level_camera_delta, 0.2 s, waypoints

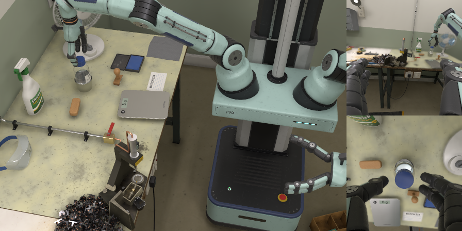R -424 1284 1552, 0 100 0, 12 0 99, 70, tips 0 -47 177, 15 45 178, -15 45 178. L 375 1189 891, -97 7 24, 22 -14 96, 152, tips 0 92 177, 15 -91 178, -15 -91 178. Camera 1476, -1 73 68, 100 1 0

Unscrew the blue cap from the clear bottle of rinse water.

R500514500500500500491t500505500i500495500m500495500 L500500500
